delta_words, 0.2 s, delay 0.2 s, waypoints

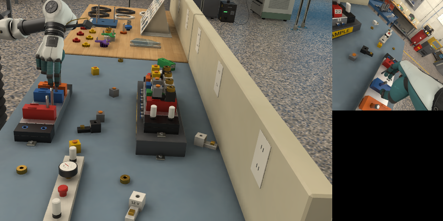R -313 455 1092, -3 100 0, 7 0 -100, 37, tips 16 21 124, 24 72 125, 7 72 125, -10 41 64, -22 40 59. Base. Camera 564, 4 44 90, 100 -10 0

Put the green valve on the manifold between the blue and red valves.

R right 0 tipaway 0 open 1t500499500i500500500m500500500r500499502l501499501 B505494540
